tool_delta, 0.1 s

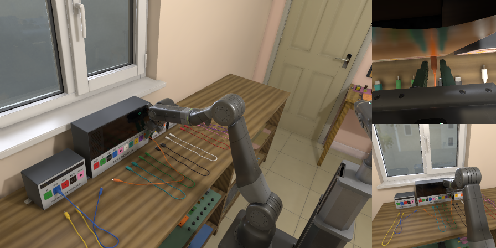R -110 777 1136, -35 91 24, 56 0 83, 21. Base. Camera 851, 6 52 85, 99 -11 0

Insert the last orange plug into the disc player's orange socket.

R495485474500500500500 B500500500
